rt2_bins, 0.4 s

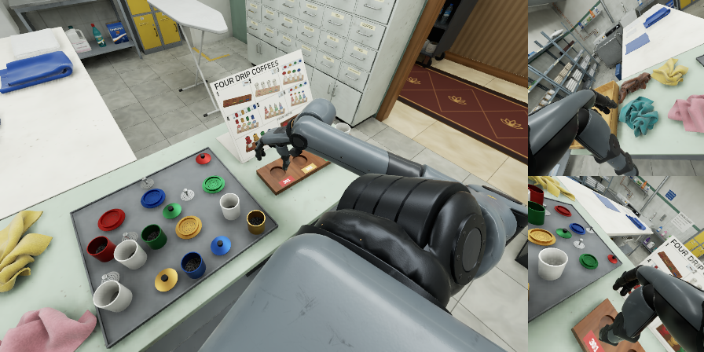R 382 -468 133, 1 0 -100, 100 8 1, 70, tips 16 3 123, 27 90 125, 6 90 125, -13 40 67. L 429 465 364, 0 0 -100, -98 -19 0, 96, tips 17 13 122, 29 -106 123, 6 -107 125, -18 -107 121. Base. Head -52 50. Camera 97 -60 659, 39 -50 -77, -79 -62 0

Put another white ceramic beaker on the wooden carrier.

0 143 192 126 127 129 185 69 128 128 128 128 128 128 128 128 128 128 128 128 128 128 128 128 128 128 0 128 128 128 128 128 128 128 128 128 128 128 128 128 128 128 128 128
